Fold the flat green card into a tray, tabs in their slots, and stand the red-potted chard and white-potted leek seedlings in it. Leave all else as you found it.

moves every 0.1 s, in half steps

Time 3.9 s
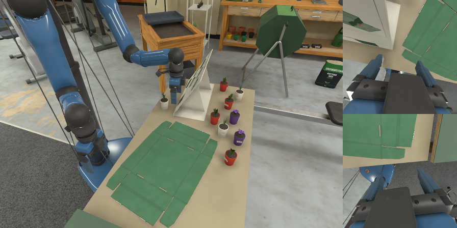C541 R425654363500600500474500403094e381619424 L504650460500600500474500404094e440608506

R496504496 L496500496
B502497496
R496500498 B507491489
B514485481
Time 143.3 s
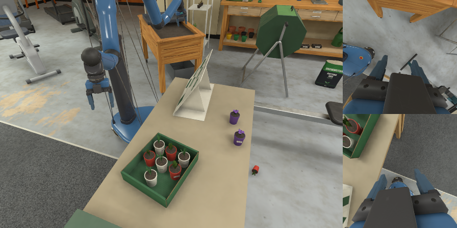C541 R417638427501598479403496478078e413614511 L524637739513598516596484521066e471614673

B497508500
B498505500
B500503499
B501505494
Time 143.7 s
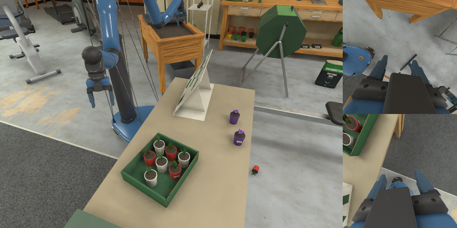C541 R417638430501598479403496478078e413614514 L524638742513598516596484521066e471615676

B501510486
B502516479
B503521472
B503527465
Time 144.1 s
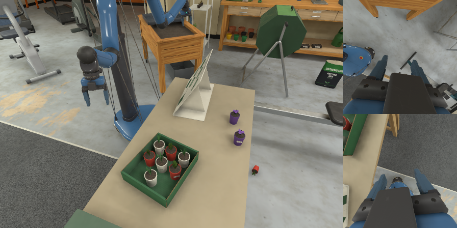C541 R407639435500598479401496485078e411614519 L537637739514598515598483514066e478615677

B504532459
B505536453
B506540446
B507544440
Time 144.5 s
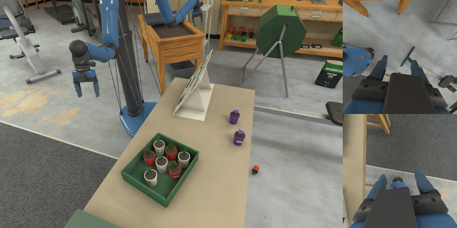C541 R390638453496598479400496500078e406614534 L565637733517598513599483499066e496615681

B508548436
B509551432
B509554428
B510556425
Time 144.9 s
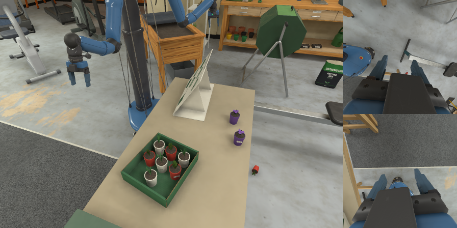C541 R370638481492598481402496522078e404614556 L601637717519598509596484478066e522615681

B510558422
B511560419
B511561418
B512561418
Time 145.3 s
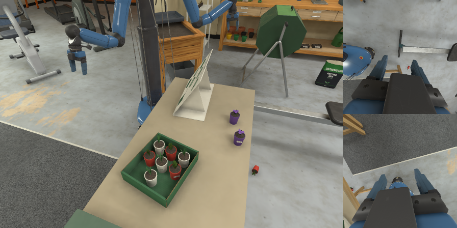C541 R357638513488598483409497542078e406614582 L633637694520598504589484458066e552614674

B511561417
B511561418
B511560419
B511558421
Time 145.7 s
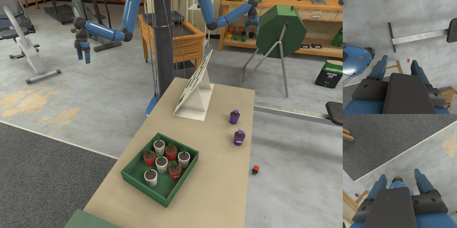C541 R351638552484598486423497564078e416614607 L664637658521598499576484437066e579614660

B510556424
B509554427
B508552431
B508549435
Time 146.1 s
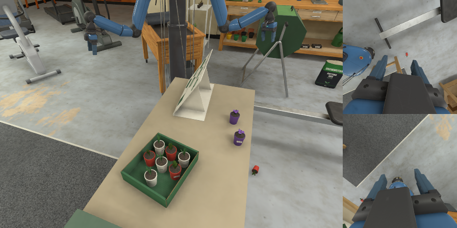C541 R355638592481598491441496581078e429614626 L684637616520598494557484420066e601614641

B507544441
B506540446
B505536451
B504532457
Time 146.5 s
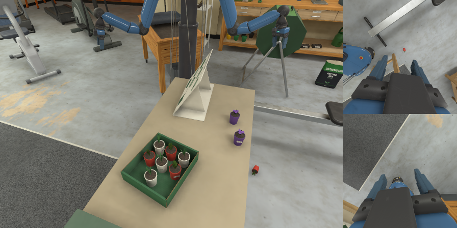C541 R362638616480598494455496589078e442614639 L691638587518598491544484412066e614614625

B504527464
B503522471
B502516478
B501511486
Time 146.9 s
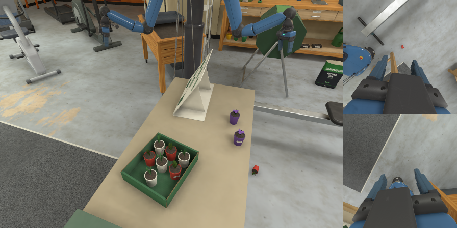C541 R368638628479598496463496593078e450614645 L693638572518598490536484408066e619614614

B500505493
hold
hold
hold
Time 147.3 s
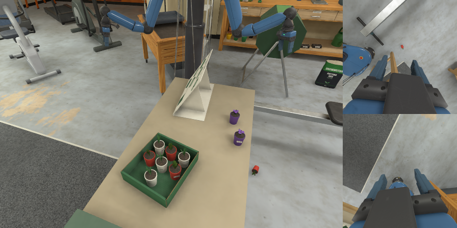C541 R368638629479598496463496593078e451614646 L693637571518598489536484408066e620614613

hold
hold
hold
hold
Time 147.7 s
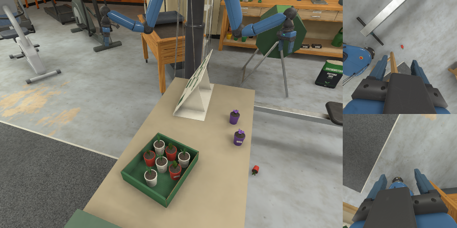C541 R368638629479598496463496593078e451614646 L693637571518598489536484408066e620615613

hold
hold
B500504496
B501514485
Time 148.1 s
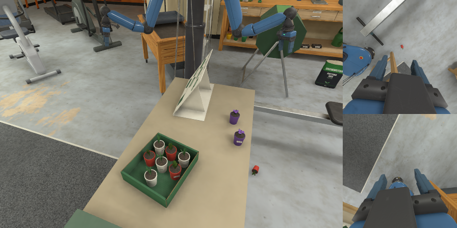C541 R368639631480598496464496593078e452614646 L693637570518598489535483408066e620615613

B501527470
B502538458
B503545450
B504548447
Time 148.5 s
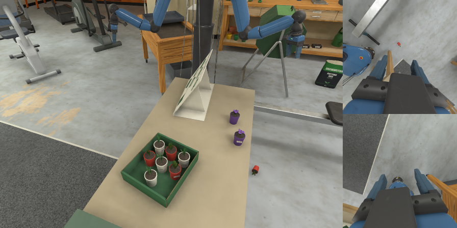C541 R383638649479598499477496597078e465614653 L696637545516598487522483404066e628615600

B503546449
B503539456
B502529466
B501516480
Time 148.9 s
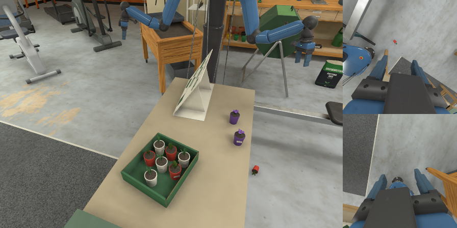C541 R398637662479598501488496599078e482614658 L697638523514598486511484402066e637614583

hold
hold
hold
hold
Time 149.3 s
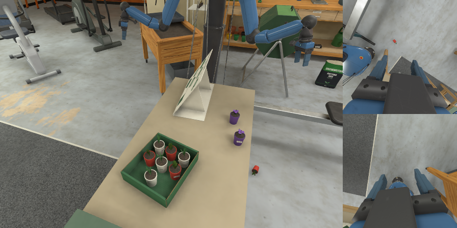C541 R397638665479598501489496599078e482614658 L695637522514598485510484402066e636614582

hold
hold
B500500500
R500506500 L500504500
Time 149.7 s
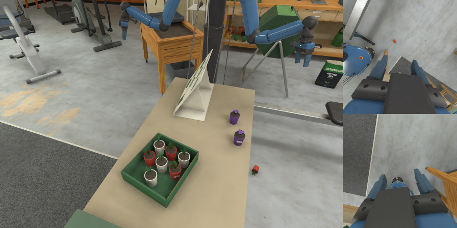C541 R398638664479598501489496599078e482614658 L696638522514598485510484402066e637615582

R496514503e500512500 L496508503e500512500
R496520503e497522501 L496516503e500522500
R500524500e497528501 L500524500e501528498
R503528499e500532500 L503530499e501532498
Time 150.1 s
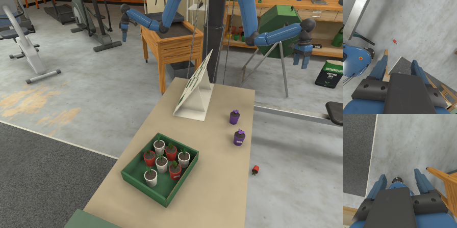C541 R397643665479598501489496599078e482618658 L695642522514598485510484402066e636619582

R503536499e500538500 L503538499e500538500
R500542500e500542500 L500544500e499542502
R500548500e503542499 L498548499e497542501
R499552502e504542500 L497550501e496542503
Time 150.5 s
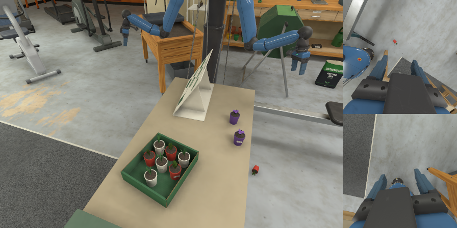C541 R398653665479598501489496599078e483627658 L695652522514598485510484402066e636627582

R499548502e503542499 L500546500e499542502
R500540500e500542500 L502540501e500542500
R501540498e500542500 L502540501e500542500
R500540500e500542500 L500542500e500542500
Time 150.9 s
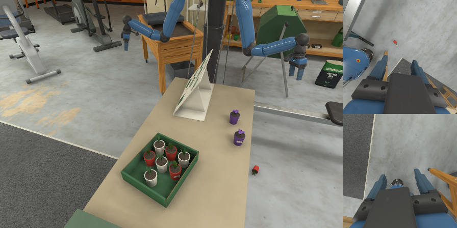C541 R398663665479598501489496599078e483636658 L695662522514598485510484402066e636637583

R500542500e500542500 L500542500e500542500
R500538500e500540500 L500538500e501540498
R500540500e500540500 L500538500e500540500
R500540500e500540500 L500540500e500540500
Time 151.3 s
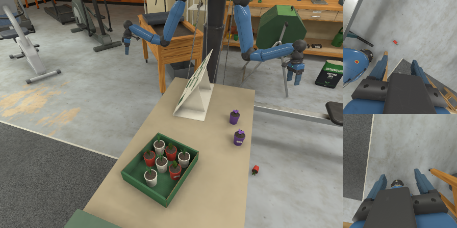C541 R398672665479598501489496599078e483645658 L695671522514598485510484402066e636646583

R500542500e500540500 L500542500e500540500
R500540500e500540500 L500540500e500540500
R500538500e500540500 L500538500e500540500
R500536500e500540500 L500538500e500540500
